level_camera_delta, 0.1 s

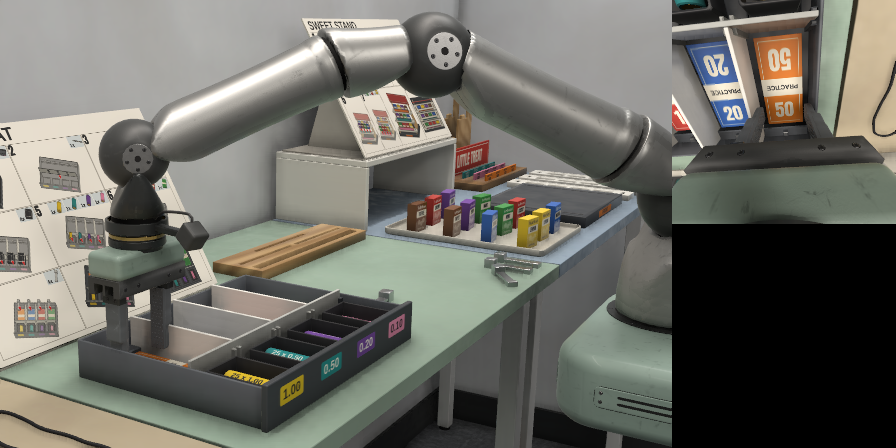R -218 378 1006, 0 100 0, -50 0 -86, 57. Base. Camera 415, 0 22 97, 100 -2 0

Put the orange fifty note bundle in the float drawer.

R500500500500500500500
